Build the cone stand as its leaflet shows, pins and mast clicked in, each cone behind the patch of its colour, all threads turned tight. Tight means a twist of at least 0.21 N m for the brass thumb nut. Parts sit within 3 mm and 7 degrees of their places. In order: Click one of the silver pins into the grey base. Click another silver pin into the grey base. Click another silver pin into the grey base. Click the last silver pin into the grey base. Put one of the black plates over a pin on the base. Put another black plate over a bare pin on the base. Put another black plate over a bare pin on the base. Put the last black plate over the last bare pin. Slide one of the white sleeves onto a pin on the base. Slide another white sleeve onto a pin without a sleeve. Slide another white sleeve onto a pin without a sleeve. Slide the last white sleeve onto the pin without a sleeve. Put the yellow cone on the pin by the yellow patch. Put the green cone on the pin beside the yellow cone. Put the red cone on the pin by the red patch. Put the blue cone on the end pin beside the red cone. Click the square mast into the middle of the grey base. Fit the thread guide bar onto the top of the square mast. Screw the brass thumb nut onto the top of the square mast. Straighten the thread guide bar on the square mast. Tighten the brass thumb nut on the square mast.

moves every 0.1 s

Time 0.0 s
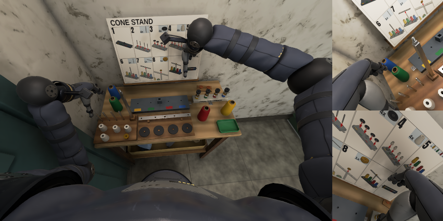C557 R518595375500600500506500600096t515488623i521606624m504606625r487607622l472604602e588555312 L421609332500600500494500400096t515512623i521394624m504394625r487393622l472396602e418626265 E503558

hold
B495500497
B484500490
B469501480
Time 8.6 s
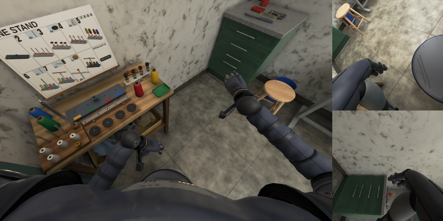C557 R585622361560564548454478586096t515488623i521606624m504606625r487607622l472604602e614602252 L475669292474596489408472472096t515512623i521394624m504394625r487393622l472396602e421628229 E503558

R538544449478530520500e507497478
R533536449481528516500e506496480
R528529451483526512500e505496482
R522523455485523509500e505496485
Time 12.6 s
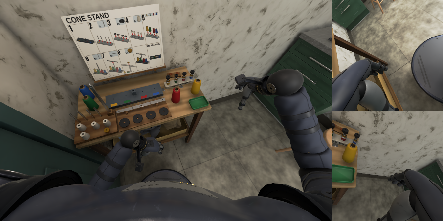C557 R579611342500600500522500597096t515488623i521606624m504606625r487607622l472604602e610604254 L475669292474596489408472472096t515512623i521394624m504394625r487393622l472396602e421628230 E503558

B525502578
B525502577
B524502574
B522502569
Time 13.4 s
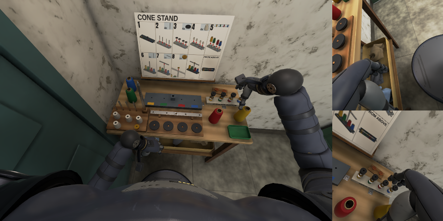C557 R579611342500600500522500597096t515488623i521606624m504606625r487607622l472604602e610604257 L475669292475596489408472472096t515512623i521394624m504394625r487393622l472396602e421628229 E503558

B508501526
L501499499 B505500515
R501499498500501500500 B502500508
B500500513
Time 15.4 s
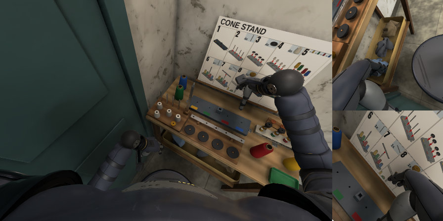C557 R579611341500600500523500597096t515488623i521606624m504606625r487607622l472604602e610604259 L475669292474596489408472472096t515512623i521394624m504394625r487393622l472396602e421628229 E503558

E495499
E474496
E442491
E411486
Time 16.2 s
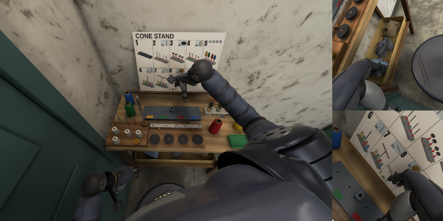C552 R510613369500600500467500595096t515488623i521606624m504606625r487607622l472604602e580606315 L448670271484596477438472427096t515512623i521394624m504394625r487393622l472396602e437629189 E471553

hold
hold
hold
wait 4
Rr500498500
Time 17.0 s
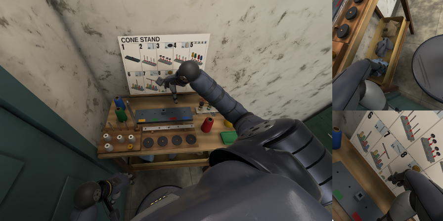C551 R502613369500600500462500592096t515488623i521606624m504606625r487607622l472604602e575606320 L446670268486596476442472423096t515512623i521394624m504394625r487393622l472396602e439630185 E467552

Ri501500500m501500500r500475500l501490505
Ri502500500m502500500r501445484l504460505
Ri502500500r502442458l507438483
Rr502464447l506450456
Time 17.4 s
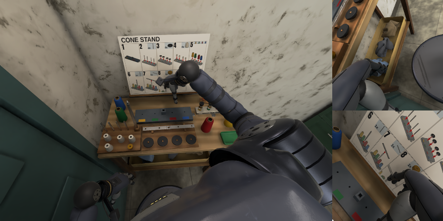C551 R502613369500600500462500592096t515488623i523605624m506606625r489544592l478548597e575606320 L446670268486596476442472423096t515512623i521394624m504394625r487393622l472396602e439630185 E467552

Rl503478457
Rl500499478
Rr500500496l501500494
R497498500t500505501i500492501m500495500l500500496
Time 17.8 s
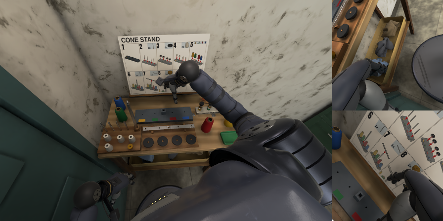C551 R502613369500600500462500592096t515488623i523605624m506606625r490540566l479539563e575606320 L446670268486596476442472423096t515512623i521394624m504394625r487393622l472396602e439630185 E467552

R488491501t500512501i500485501m500488500
R475485502t500512501i501486500m500488500
R459484501500499500500t500513500i501489500m500488500
R448487500500498500500t500512500i500488500m500488500
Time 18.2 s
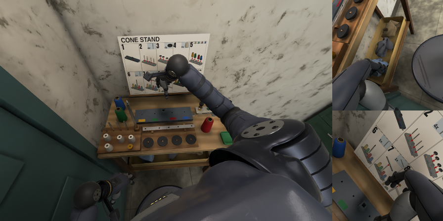C551 R489607370500600500461500592070t515504624i524587625m506591625r490540566l478539560e564605326 L446670268486596476442472423096t515512623i521394624m504394625r487393622l472396602e439630185 E467552

R443490499500498500500t500513500i500487500m500488500
R443492497500498500500t500512500i500488500m501488500
R443494495500497500500t500511500i500488500m501488500
R443497493500497500500t500510500i500488500m500488500
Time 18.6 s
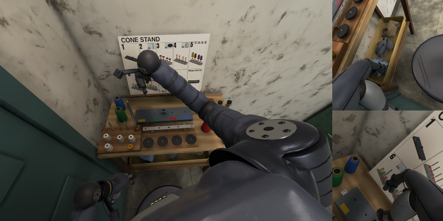C551 R464604368501600500458501591039t515518624i524571625m507575625r490540566l478539560e541603333 L446670268486596476442472423096t515512623i521394624m504394625r487393622l472396602e439630185 E467552

R443501489501497501500t500509500i500495500m500488500
R445504485501496501500t500510500i500495500m500495500
R448508480500495501500t500503500m500494500
R452513475500494501500t500504500e471495496
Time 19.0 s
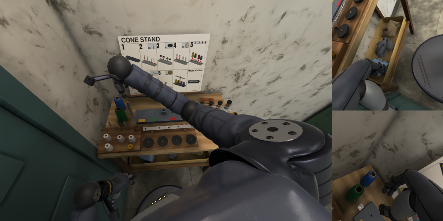C551 R441607361500600500452501588023t515527625i524564626m506565626r490540566l478539560e522602331 L446670268486596476442472423096t515512623i521394624m504394625r487393622l472396602e439630185 E467552

R460521469500494500500t500504499i500497499m500497499l501500499e484496498
R471529466500495500500t501515496i499492498m500494497r500500498l501500498e494499498
R484538465500496501500t500503499i500498499m500498499r501500500l501500499e503510492
R495544469500497501500t501507498i499497499m500496499r500500498l500501498e510519487
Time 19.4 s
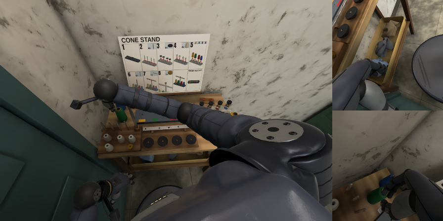C551 R430620347501600500446500584009t516536622i523559624m506561624r490540565l479539559e518602330 L446670268486596476442472423096t515512623i521394624m504394625r487393622l472396602e440630185 E467552

R501541479t499494502i500505501m500503502r500500501l500500501
R503532490500498500500
R502518496
hold
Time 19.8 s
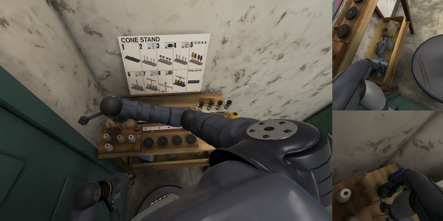C551 R431632343501600500444500583017t515531624i523563625m506563625r490540566l479539560e522608325 L446670268486596476442472423096t515512623i521394624m504394625r487393622l472396602e439630185 E467552

R500500500
Rt500499500
R500501500
R500505498
R500510497
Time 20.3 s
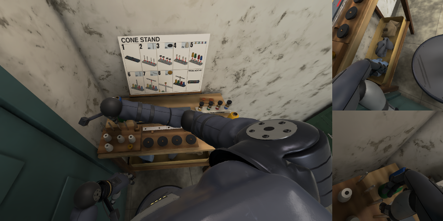C551 R431633342500600500444500583018t515530624i523563625m506563625r490540566l479539560e522609325 L446670268486596476442472423096t515512623i521394624m504394625r487393622l472396602e439630185 E467552

R500515498
R500518499
R501517499
R500512500
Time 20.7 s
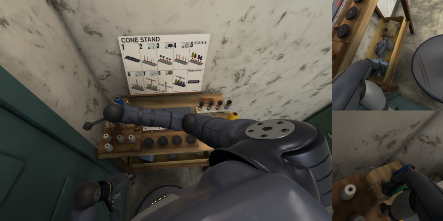C551 R431640342501600500444500583018t515530624i523563625m506563625r490540566l479539560e523611323 L446670268486596476442472423096t515512623i521394624m504394625r487393622l472396602e439630185 E467552

R500506500
hold
hold
R500500500m500499500
Rt500504500i500496500m500495500
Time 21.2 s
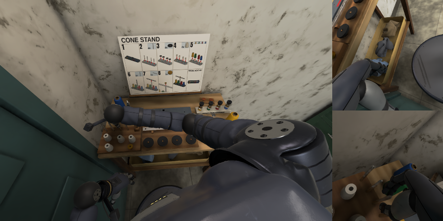C551 R431641342500600500444500583018t515530624i523563625m506563625r490540566l479539560e524611323 L446670268486596476442472423096t515512623i521394624m504394625r487393622l472396602e439630185 E467552

hold
Rt500504500i500496500m500494500
Rt500504500i500496500m500494500
Rt500504500i500496500m500494499
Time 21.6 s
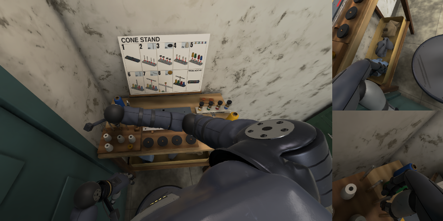C551 R431641342500600500444500583006t515536624i523558625m506555626r490540566l479539560e524611323 L446670268486596476442472423096t515512623i521394624m504394625r487393622l472396602e439630185 E467552

Rt500504500i500496500m500494499
Rt500499500i500496500m500499500
Ri500496500
Ri500495500
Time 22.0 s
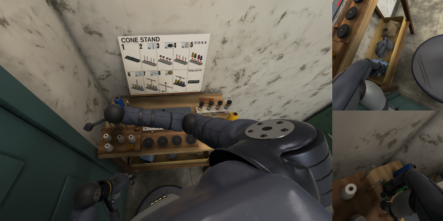C551 R431641342500600500444500583004t515535625i524553626m507553626r490540566l479539560e524611323 L446670268486596476442472423096t515512623i521394624m504394625r487393622l472396602e439630185 E467552

Rt500507498i500499499m500497498l500500499
Ri500501499r500500497l501500498
Rm500497499l501500497
R500494500t500505499i499499499r500500497
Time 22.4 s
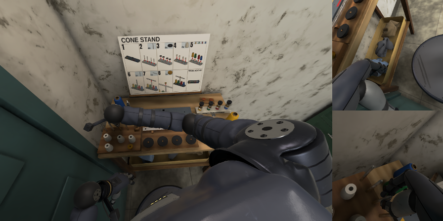C551 R431641342501600500444500583002t515537624i524554625m507553625r490540563l479539557e524611322 L446670268486596476442472423096t515512623i521394624m504394625r487393622l472396602e439630185 E467552

R500485500t500504499r500501498l500501498
R499474500r500501498
R499465501
R497457505e487483513
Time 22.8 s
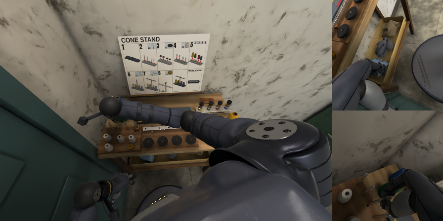C551 R430629342500600500444500583002t515537624i523554625m507553626r490541561l479540556e521609325 L446670268486596476442472423096t515512623i521394624m504394625r487393622l472396602e439630185 E467552

R496451508e487472522
R500449514t500505499r500500499l500501499e491467526
R508452520m499496498r500501498l500501498e498471522
R521461523e510481517
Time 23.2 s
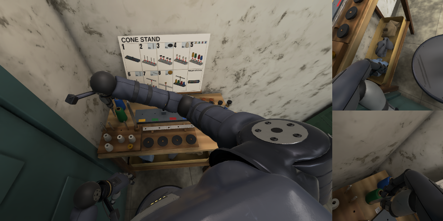C551 R431610348500600500444500583001t515537624i523554625m507553626r490541560l478541555e518597334 L446670268486596476442472423096t515512623i521394624m504394625r487393622l472396602e440630185 E467552

R534472525500501500500e525489515
R544485524500502500500
R549494522500502500500
R551502519500503500500
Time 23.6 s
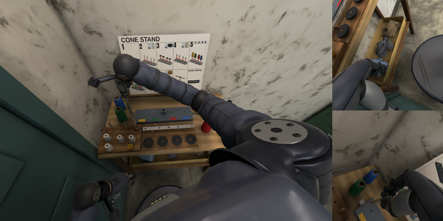C551 R451602359500600501446499584001t515537624i523554625m506553625r490542559l478541554e532594339 L446670268486596476442472423096t515512623i521394624m504394625r487393622l472396602e439630185 E467552

R552506516500503500500t499504499m500497499
R552509514500503500500
R551511514500503500500r500500501l501500501
R551513513500503500500e555497490
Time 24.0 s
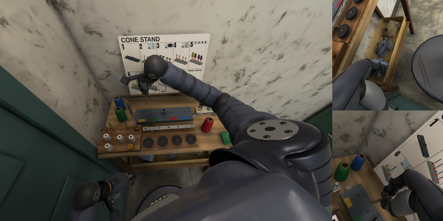C551 R470606364500600501450499587001t515537625i523554625m506553626r490542560l479541554e554596337 L446670268486596476442472423096t515512623i521394624m504394625r487393622l472396602e439630185 E467552

R551515511500504499500e556494487
R551516510501504499500
R550518510501503500500e552494477
R550519509500503500500e551491474
